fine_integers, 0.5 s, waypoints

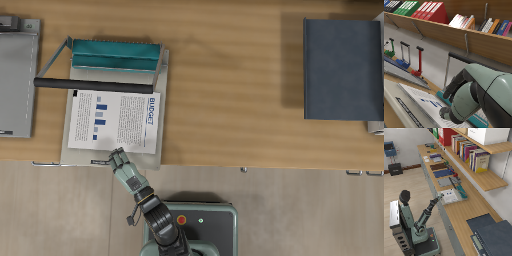R 497 239 73, 63 45 -64, 52 37 77, 18, tips 15 31 124, 21 63 126, 4 63 125, -13 64 122. Camera 479 -10 1130, 11 1 -99, 3 -100 -1
49729,23858,7257,11554,22565,10601,1760,1460,3069,12395,2085,6326,12553,388,6332,12496,-1281,6379,12177

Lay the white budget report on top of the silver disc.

49711,23877,8013,11553,22566,10601,4476,1457,1700,12397,2086,7689,12552,386,7696,12495,-1281,7742,12175
